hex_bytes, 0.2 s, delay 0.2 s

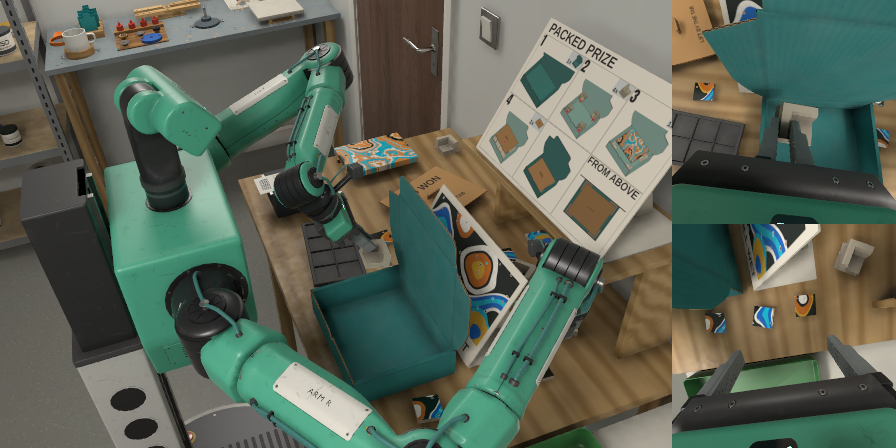R 275 845 731, -6 98 21, 95 -1 32, 110. L 1 830 997, 57 81 14, 21 2 -98, 15. Base. Camera 1020, -5 62 79, 100 7 0

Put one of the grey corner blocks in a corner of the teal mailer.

8008008008008008000007A27E28FD82382E7AEFEF800800800
